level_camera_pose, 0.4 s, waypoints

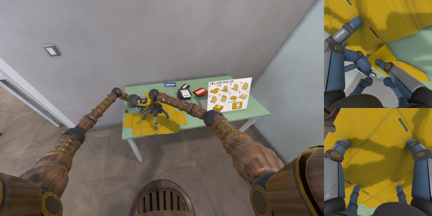R -56 800 581, 0 100 0, -6 0 100, 195, tips 0 -111 178, 110 0 178, 0 110 179, -110 0 179. L -167 765 687, 66 74 13, -72 68 -14, 15, tips 0 0 179, 34 0 132, 0 -34 132, -34 0 132. Base. Camera 817, 0 75 66, 100 0 0
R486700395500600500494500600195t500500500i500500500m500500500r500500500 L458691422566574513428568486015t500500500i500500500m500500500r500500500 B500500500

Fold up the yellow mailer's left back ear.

R486704395500600500493500600186t500506502i494501502m502497501r506500502 L464698422567574511427568488015
